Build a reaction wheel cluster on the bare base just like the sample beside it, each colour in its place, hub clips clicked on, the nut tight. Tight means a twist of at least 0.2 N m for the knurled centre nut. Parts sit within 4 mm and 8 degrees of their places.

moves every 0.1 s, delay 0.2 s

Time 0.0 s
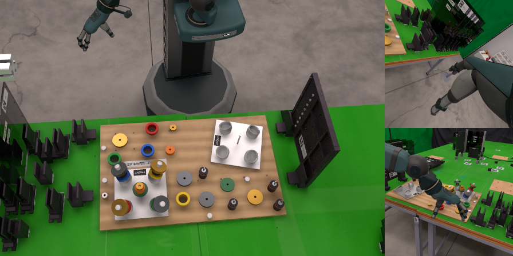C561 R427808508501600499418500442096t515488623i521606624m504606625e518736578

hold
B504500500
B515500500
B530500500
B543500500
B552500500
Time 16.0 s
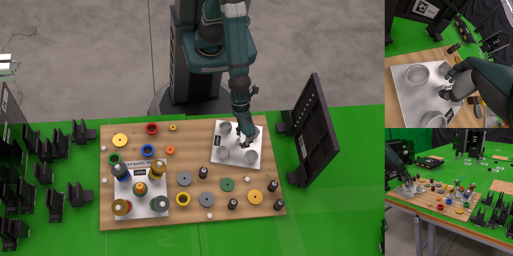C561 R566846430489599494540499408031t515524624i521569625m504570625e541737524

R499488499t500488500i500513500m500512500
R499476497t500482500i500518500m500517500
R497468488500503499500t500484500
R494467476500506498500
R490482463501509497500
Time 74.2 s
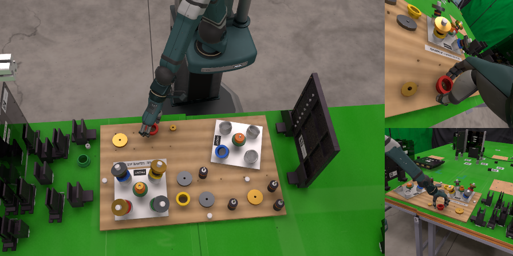C561 R481853441499600499448499415054t515512624i521581625m504582626e525738522

Rt500504500i500495500m500494500
Rt500499500i501500500m500494500
Rt500503500i500499500m500499499
Rt500508499i500497499m500499499
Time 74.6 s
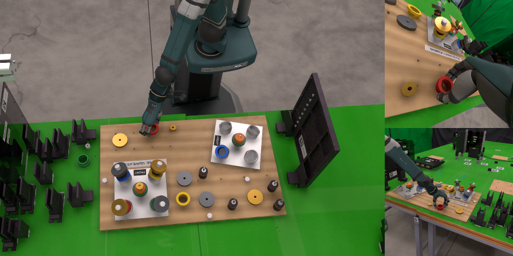C561 R481853441499600499448499415046t515515625i521576625m504575626e525738522

Rt500513498i500493499m500498498
Rt500511498i500494499m500497499
R500499500t501511499i500493499m500495499
R500495500i499492499
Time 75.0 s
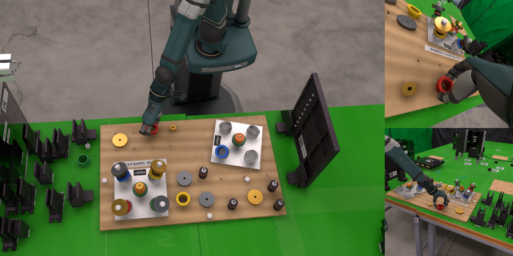C561 R481853441499600499448499415043t515517624i521575625m504575625e525738522

R500489500m500495499
R500480500
R500476500
R500483500
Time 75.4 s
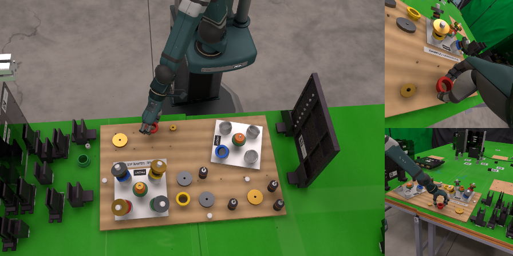C561 R481850441499600499448499415041t515518624i521574625m504574625e526738523

R500494500
hold
hold
R500488500
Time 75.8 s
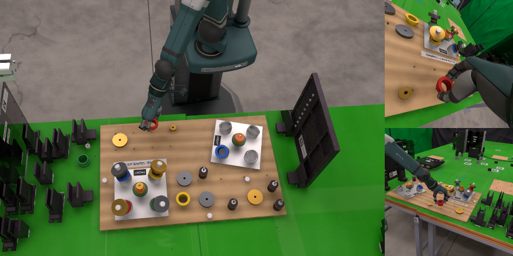C561 R481844441499600499448499415040t515518625i521573625m504573625e529737527

R503476499500499500500
R517476495502493501500
R532484490503487502500
R541492487504484502500
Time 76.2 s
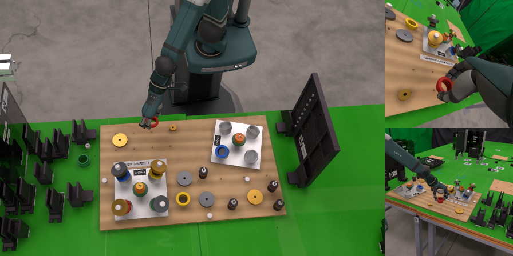C561 R482838441499600499450499414040t515518625i521573625m504573625e531736530

R545497486505482502500
R547499485505482502500
R549499485505482502500t500511498i500493499m500495500
R550499485506482502500
